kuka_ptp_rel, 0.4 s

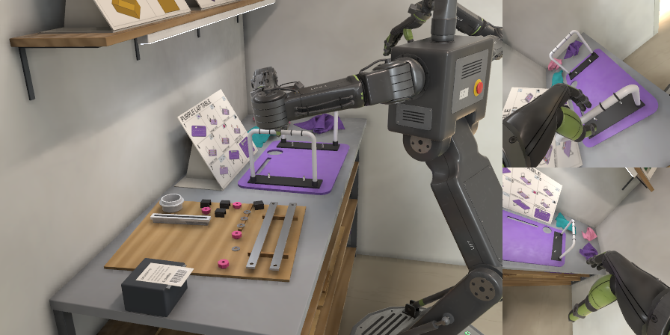R joints 46 85 -5 130 -91 96 -140, 349 -347 406, 0 0 -100, 100 0 0, 96, tips 15 -12 123, 21 106 124, 4 106 125, -13 107 122, -28 104 102. L joints 75 53 -75 102 92 -60 -19, 485 164 214, -1 2 -100, -44 90 3, 33, tips 15 -23 125, 24 -70 125, 7 -71 125, -10 -42 61, -22 -40 56. Torso joints 463. Base. Camera -653 1394 742, 67 -64 -36, -70 -71 -5

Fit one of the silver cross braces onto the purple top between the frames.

R: PTP_REL {A1 -0.06, A2 0.06, A3 0.05, A4 0.01, A5 0.03, A6 -0.05, A7 0.00}
L: PTP_REL {A1 1.64, A2 0.04, A3 1.00, A4 0.32, A5 1.07, A6 -2.02, A7 0.74}
L: GRIP(32.1)
L: SET_ring({ring_x 0.1, ring_y 0.5, ring_z 3.1})
L: SET_little({little_x 0.1, little_y 0.5, little_z 1.4})
